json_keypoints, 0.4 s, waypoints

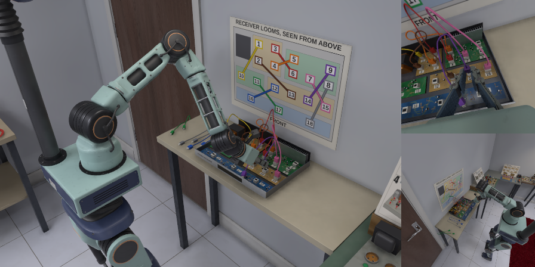R 568 -200 76, 71 0 -71, 0 -100 0, 15. Base. Camera -343 -969 991, 53 65 -55, 75 -66 -6
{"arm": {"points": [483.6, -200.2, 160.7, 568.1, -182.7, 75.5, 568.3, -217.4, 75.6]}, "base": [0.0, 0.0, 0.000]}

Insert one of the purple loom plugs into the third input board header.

{"arm": {"points": [487.1, -200.0, 150.0, 571.7, -189.9, 64.9, 571.8, -209.9, 64.9]}, "base": [0.1, -0.2, 0.000]}
